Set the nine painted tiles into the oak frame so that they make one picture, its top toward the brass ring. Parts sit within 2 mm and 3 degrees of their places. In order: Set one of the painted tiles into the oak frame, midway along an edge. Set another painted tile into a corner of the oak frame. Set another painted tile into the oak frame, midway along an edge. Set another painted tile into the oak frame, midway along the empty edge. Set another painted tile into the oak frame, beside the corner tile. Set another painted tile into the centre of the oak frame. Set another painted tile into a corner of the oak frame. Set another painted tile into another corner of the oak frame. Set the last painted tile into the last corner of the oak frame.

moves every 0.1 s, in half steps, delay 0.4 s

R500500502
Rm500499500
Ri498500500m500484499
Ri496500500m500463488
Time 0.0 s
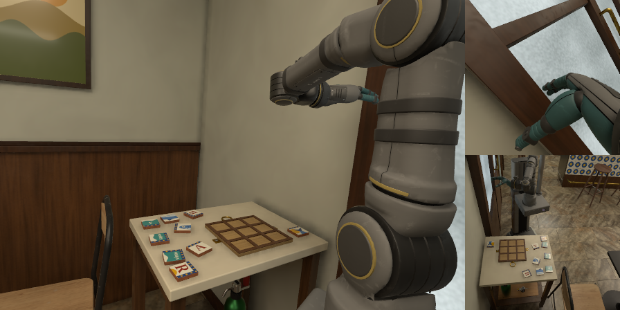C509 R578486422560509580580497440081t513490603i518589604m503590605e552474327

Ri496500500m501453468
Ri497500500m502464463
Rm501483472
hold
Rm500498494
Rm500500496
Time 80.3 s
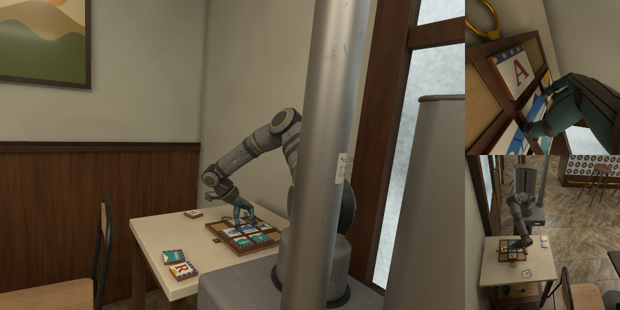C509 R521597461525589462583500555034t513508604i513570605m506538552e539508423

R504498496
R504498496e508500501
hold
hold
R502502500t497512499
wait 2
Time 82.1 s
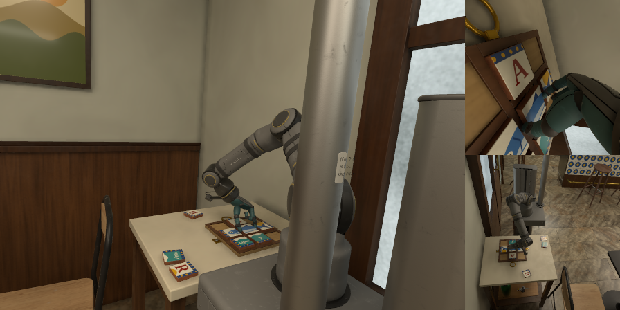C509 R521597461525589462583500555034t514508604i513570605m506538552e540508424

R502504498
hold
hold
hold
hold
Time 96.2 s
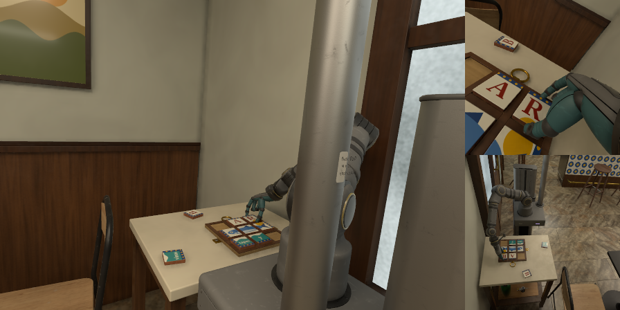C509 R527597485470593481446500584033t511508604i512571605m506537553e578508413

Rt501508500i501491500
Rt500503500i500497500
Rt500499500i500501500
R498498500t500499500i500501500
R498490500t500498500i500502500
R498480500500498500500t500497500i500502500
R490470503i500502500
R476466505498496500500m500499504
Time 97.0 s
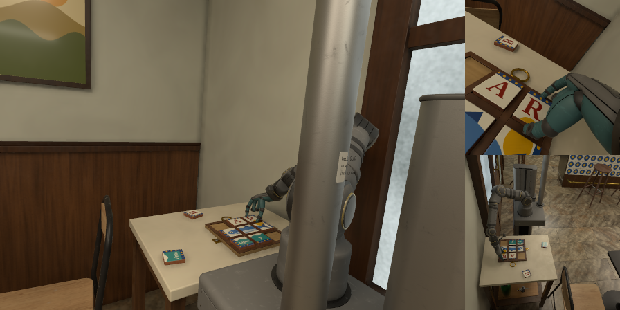C509 R527597485470593481446500584035t512507604i512572605m506537553e578509413

R453466509498492502500t501499500m500499506
R433470514498490502500m500499506
R408478521496486504500m500500505
R390484525496484504500m500500504
R378492526495482507500
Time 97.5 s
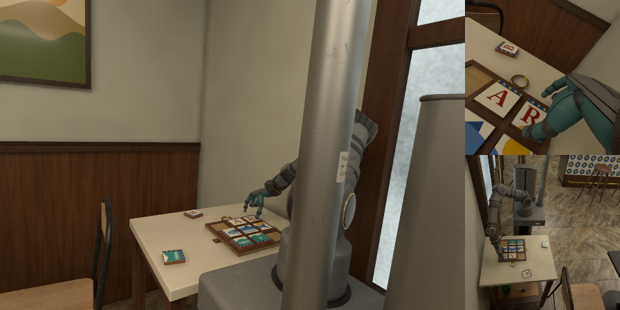C509 R524592485470593479444501583039t511504604i512574605m506537555e576506413

R376498526497482506500
R376504526495482507500
R378508526495482507500
R388516523496482504500
R402520519496484504500
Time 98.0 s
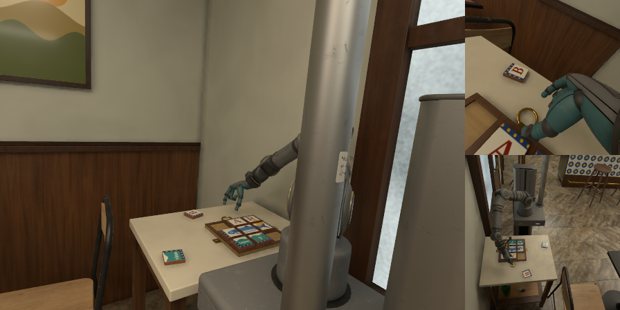C509 R503588490470592473435501576039t512504604i512575605m506536562e565508420

R423524515498488504500
R445524512498492502500
R467522508500496502500
R480516504
R492510503
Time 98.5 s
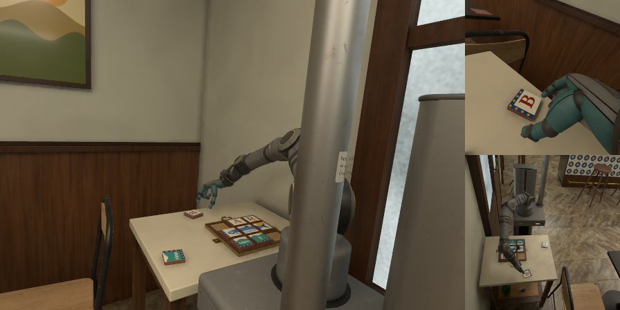C509 R478590495471589466425501566039t512504604i512575605m506536562e548521429

hold
hold
hold
hold
hold
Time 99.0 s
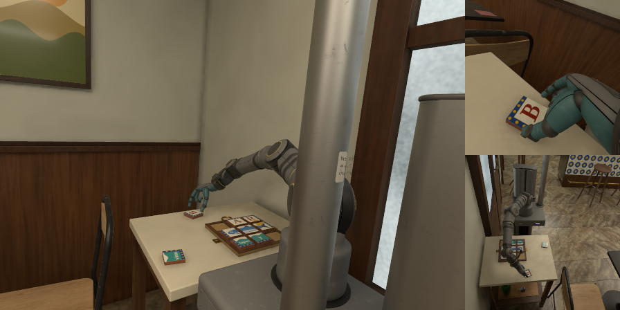C509 R471595496471589465423500564039t512504604i512575605m506536562e540530431

hold
R502498500
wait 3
R500504498t500497500i500503500
R500510496
R495518493i500503500
R493522491
R493522491
R495518493
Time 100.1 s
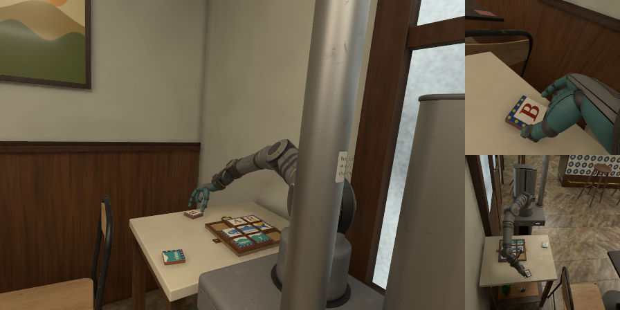C509 R472595496471589465424500565041t512502604i512576605m506536562e540530431

R497510494
hold
hold
hold
Rt500505500i500496500
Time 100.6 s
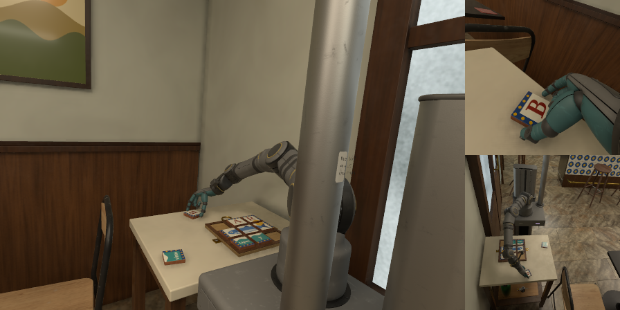C509 R471599494471589465424500565044t512501604i512578605m506536562e540531431

hold
Rt500505500i500496500
Rt500504500i500496500
Rt500504500i500496500
Rt500504500i500496500
Rt501501500i501499500
Rt501504500i501495500m500500499
Rt501509500i501490500m500500497
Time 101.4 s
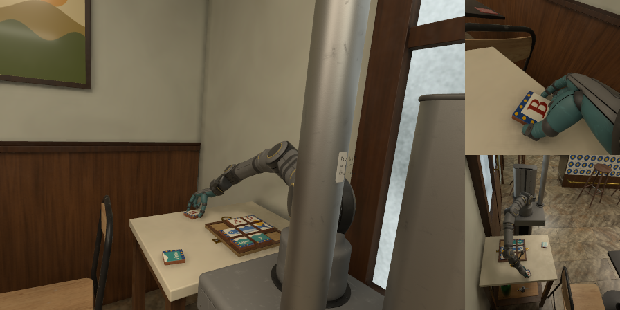C509 R470600494471589465424500565035t512507604i512572605m506536562e540531431

Rt500510500i500489500
R500496500t500512499i500488499m500500497
R500490500m500500497
R502482500i501489499
R504472498500504500500m500500497
R507464493500510500500
R511458491500520502500
R516462484498530502500m500500498
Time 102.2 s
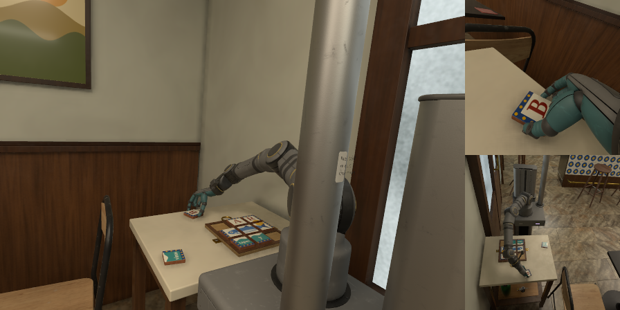C509 R470599494471589465424500565033t512508604i512570605m506536557e540531431

R520466480498538500500
R525474475498542500500
R527482473500546500500
R527490473500546500500m500501499
R527496473500546498500
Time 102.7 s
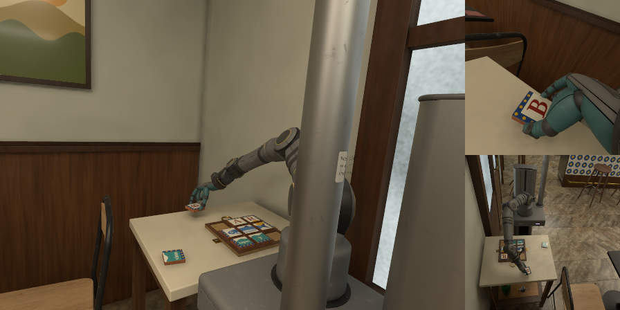C509 R472591492465589469433500574033t512508604i512571605m506536554e545521429

R525498473500546498500
R525498473500546500500
R525498471500546500500
R525500471500546500500
R525500473500546500500
